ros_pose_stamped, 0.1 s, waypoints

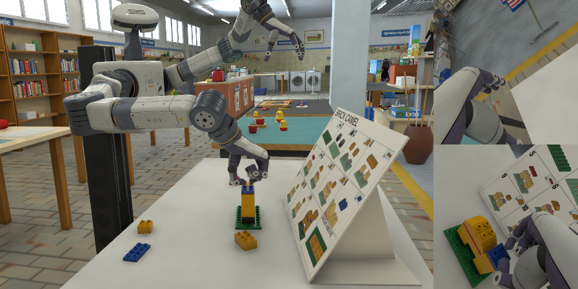R 579 -491 100, -1 1 -100, 76 65 0, 6, tips 18 31 105, 18 60 107, 7 43 73, -10 41 65, -21 39 59. L 630 -11 408, 0 0 -100, -100 0 0, 96, tips 15 12 123, 21 -106 124, 4 -106 125, -13 -107 122, -28 -104 102. Base. Camera 715 -1287 383, -25 94 -22, 97 25 -4
right_pose: {position: {x: 0.5794, y: -0.4914, z: 0.0999}, orientation: {x: -0.417, y: -0.909, z: -0.002, w: 0.004}}
right_gripper: {position: 0.0059}
right_thumb: {thumb_x: 0.0176, thumb_y: 0.0309, thumb_z: 0.1054}
right_index: {index_x: 0.0183, index_y: 0.0602, index_z: 0.1068}
right_middle: {middle_x: 0.0065, middle_y: 0.0435, middle_z: 0.0735}
right_ring: {ring_x: -0.0100, ring_y: 0.0406, ring_z: 0.0655}
right_little: {little_x: -0.0212, little_y: 0.0390, little_z: 0.0592}
left_pose: {position: {x: 0.6295, y: -0.0108, z: 0.4085}, orientation: {x: -0.707, y: 0.707, z: 0.000, w: 0.000}}
left_gripper: {position: 0.0960}
left_thumb: {thumb_x: 0.0151, thumb_y: 0.0120, thumb_z: 0.1231}
left_index: {index_x: 0.0211, index_y: -0.1057, index_z: 0.1242}
left_middle: {middle_x: 0.0040, middle_y: -0.1062, middle_z: 0.1253}
left_ring: {ring_x: -0.0125, ring_y: -0.1069, ring_z: 0.1215}
left_little: {little_x: -0.0281, little_y: -0.1044, little_z: 0.1022}
base: {forward: 0.0000, left: 0.0000, turn_left: 0.000}

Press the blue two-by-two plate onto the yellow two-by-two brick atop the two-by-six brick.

right_pose: {position: {x: 0.5792, y: -0.4905, z: 0.0974}, orientation: {x: -0.320, y: -0.947, z: -0.001, w: 0.003}}
right_gripper: {position: 0.0041}
right_thumb: {thumb_x: 0.0177, thumb_y: 0.0321, thumb_z: 0.1062}
right_index: {index_x: 0.0175, index_y: 0.0621, index_z: 0.1076}
right_middle: {middle_x: 0.0063, middle_y: 0.0434, middle_z: 0.0742}
right_ring: {ring_x: -0.0100, ring_y: 0.0403, ring_z: 0.0660}
right_little: {little_x: -0.0213, little_y: 0.0395, little_z: 0.0599}
left_pose: {position: {x: 0.6295, y: -0.0101, z: 0.4085}, orientation: {x: -0.707, y: 0.707, z: 0.000, w: 0.000}}
base: {forward: 0.0000, left: -0.0006, turn_left: 0.000}
